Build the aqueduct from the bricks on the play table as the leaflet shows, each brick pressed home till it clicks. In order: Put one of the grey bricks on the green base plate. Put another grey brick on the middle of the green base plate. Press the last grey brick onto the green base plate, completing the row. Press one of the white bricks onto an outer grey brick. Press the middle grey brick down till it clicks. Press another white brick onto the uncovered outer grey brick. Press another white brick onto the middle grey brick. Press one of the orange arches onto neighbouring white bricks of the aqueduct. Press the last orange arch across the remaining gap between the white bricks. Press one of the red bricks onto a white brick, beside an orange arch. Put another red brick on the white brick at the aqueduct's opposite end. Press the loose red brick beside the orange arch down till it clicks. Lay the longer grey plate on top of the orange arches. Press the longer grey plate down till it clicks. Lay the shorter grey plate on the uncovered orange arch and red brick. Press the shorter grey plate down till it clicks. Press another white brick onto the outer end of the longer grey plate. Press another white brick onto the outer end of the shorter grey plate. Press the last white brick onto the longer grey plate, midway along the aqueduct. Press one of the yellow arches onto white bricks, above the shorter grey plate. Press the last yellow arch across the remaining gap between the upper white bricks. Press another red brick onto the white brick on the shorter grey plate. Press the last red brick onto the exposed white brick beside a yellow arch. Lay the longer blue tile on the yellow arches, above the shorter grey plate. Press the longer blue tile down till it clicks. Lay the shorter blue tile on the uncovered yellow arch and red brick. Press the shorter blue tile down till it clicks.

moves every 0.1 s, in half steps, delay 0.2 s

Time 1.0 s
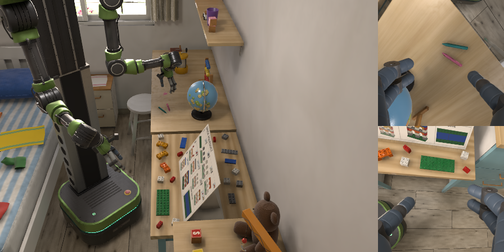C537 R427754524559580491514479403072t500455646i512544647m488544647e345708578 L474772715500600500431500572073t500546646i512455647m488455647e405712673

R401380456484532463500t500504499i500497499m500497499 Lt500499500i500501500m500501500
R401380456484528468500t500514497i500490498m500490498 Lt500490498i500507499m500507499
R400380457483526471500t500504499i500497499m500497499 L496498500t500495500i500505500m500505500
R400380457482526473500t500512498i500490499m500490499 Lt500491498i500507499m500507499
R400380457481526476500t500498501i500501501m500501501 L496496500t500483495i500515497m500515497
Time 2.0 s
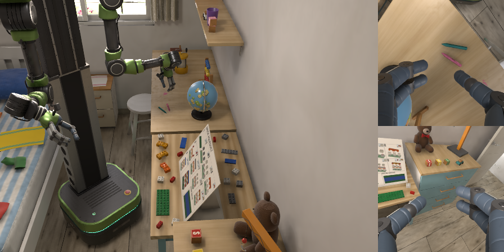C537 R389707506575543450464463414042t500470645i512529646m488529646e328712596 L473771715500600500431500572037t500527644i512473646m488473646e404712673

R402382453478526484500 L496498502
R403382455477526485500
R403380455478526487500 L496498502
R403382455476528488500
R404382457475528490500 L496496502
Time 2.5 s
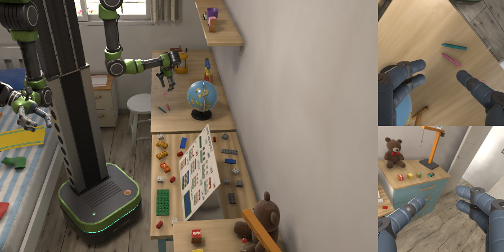C537 R367680495568524430444456430044t500469646i512529646m488529646e327712590 L473771715500600500431500572044t500531646i512470647m488470647e404712673

R404382457473530491500 L492492502
R405380459473532491500 L485484501
R404378461472532494500 L478476500500502500500
R405378463471534497500 L469466500500504500500
R404376466470536499500 L465456498498508501500
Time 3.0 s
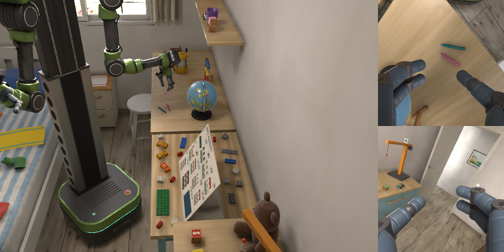C537 R348655485553506415428450452044t500469646i512529646m488529646e322710578 L472769715500600500431500572044t500531646i512470647m488470647e403712673

R405376468470538499500 L467450497497512499500
R406374469470540502500 L474446493496520500500
R408374473469542505500 L481444489496526500500
R409372477469544509500 L488442486495532503500
R410372481468546512500 L495442485495536503500
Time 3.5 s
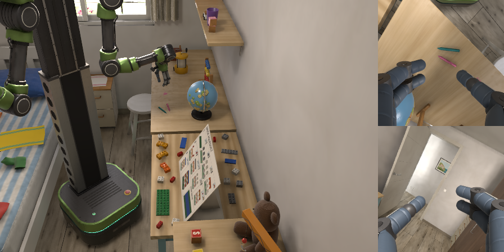C537 R330633478532490406420444479044t500469646i512529646m488529646e313704564 L466761714500600499436501576044t500531646i512470647m488470647e397711670

R411372485468548516500 L500442482495540503500
R410370487468550521500 L502444481495542503500
R413368493471552526500 L503444479493544504500
R413366497471556531500 L504446478493544504500
R415366505476560537500 L508448476493544504500
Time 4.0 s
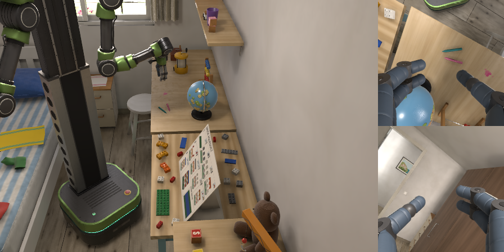C537 R309603472501468405427435521044t500469646i512529646m488529646e304695549 L465748710498600495460503591044t500531646i512470647m488470647e394711669

R415366510480562544500 L509452473496544505500
R423372517487560545500 L511456472496544505500
R433384518493556544500 L511460470494544505500
R446404521498548537500 L512462467494544505500
R458426519504538529500 L512464462494546505500
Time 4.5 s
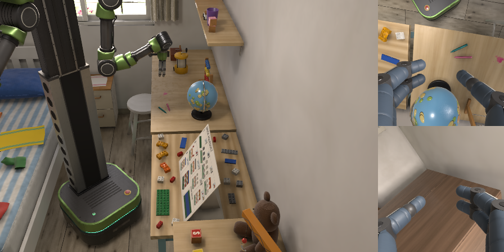C537 R291576473476451416464425555044t500469646i512529646m488529646e298678532 L466738704492599493490506599044t500531646i512470647m488470647e394711671

R474450515506526520500 L514466457495548507500
R488472511 L516470452495550507500
L518474444496552509500
L519478436496556509500
R499496507498502501500 L518484430496558509500
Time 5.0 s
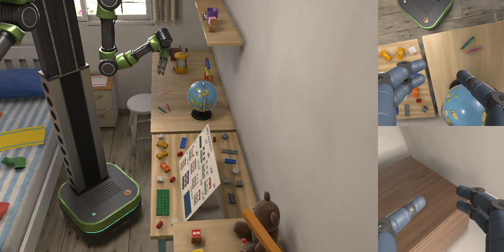C537 R284564476467447422489420559044t500469646i512529646m488529646e297665522 L468731696486599493520509598044t500531646i512470647m488470647e396711673

L515490427496558509500
R498498505 L511496425496556511500
L507502425498552510500
R500498504 L499508428498546510500
L491514433500540509500
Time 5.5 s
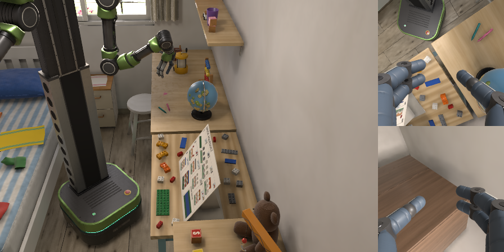C537 R284564476466447422490420559044t500469646i512529646m488529646e297665522 L472728681478597499556514582044t500531646i512470647m488470647e399712675

L483518439500534509500
L476522445500530509500
L465528448500528509500
L455534451500524509500
L437544456501522511500
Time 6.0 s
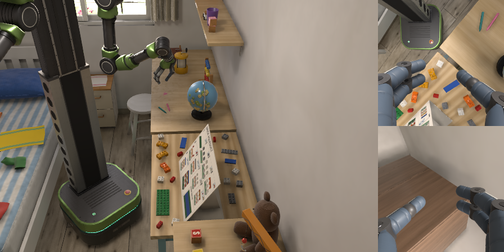C537 R284564476466447422490420559044t500469646i512529646m488529646e297665522 L469731666471595508577518562044t500531646i512470647m488470647e399712677

L421552459502518513500
L404564470503516514500
L390574482504514516500
L380584498504512516500
L376588516505510518500
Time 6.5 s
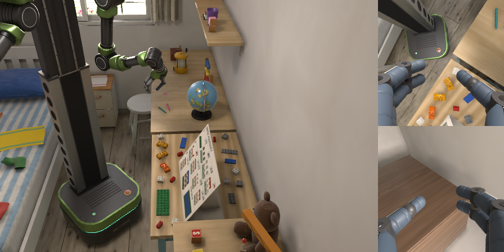C537 R284564476466447422490420559044t500469646i512529646m488529646e297665522 L454741657465593514583523550044t500531646i512470647m488470647e391710685

L377588531505510518500
L379588544505510518500
L381588549506508520500
L383588553506508521500
L392582553508508521500
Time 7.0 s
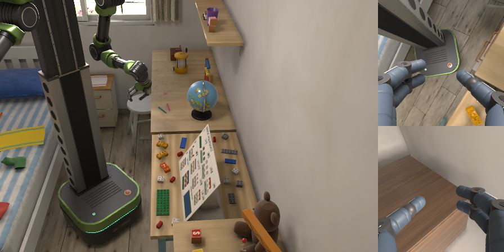C537 R283564476466447422490420559044t500469646i512529646m488529646e297665522 L429759661456587521584532544044t500531646i512470647m488470647e380704702

L404572549507508519500
L430554538505506515500
L460530523
L483512511
hold
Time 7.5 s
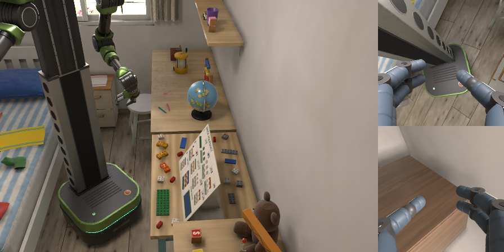C537 R283564476466447422490420559044t500469646i512529646m488529646e297665522 L409774670446579528581540542044t500531646i512470647m488470647e381698717

hold
hold
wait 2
R502496508
R502496508 L502500504
R502496508
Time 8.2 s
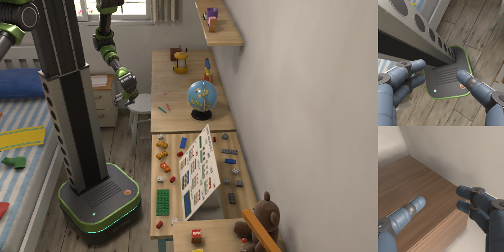C537 R283564476466447422490420559044t500469646i512529646m488529646e297665522 L408775671445579529581541542044t500531646i512470647m488470647e381697718

hold
hold
hold
L488510508500502504500
L477520512501502506500
L478520514
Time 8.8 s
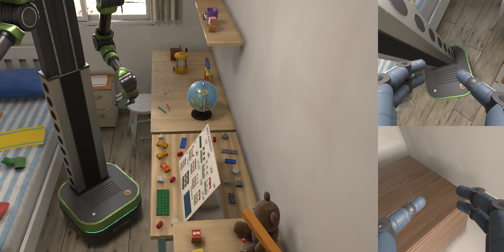C537 R283563476466447422490420559044t500469646i512529646m488529646e297664522 L408775671445579528581541542044t500531646i512470647m488470647e381697718

L487512509502502504500
hold
L499500503
hold
hold
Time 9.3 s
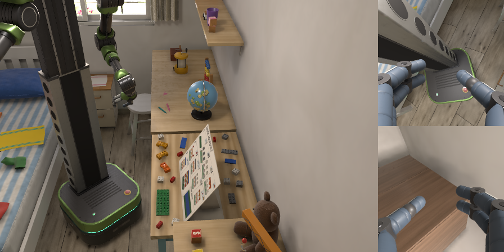C537 R284563476466447422490420559044t500469646i512529646m488529646e297664522 L404777673444577530580543541044t500531646i512470647m488470647e383697720

B502499502
B506498506
B513496513
B521494520
B529491527
B535489534
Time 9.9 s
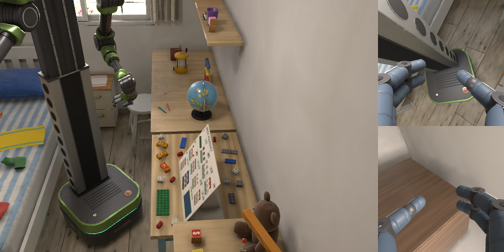C537 R288563473468447422489420559044t500469646i512529646m488529646e301664519 L405777671443577529579543543044t500531646i512470647m488470647e383697718

B541488540
B547487545
B553485550
B557484555
B560484559
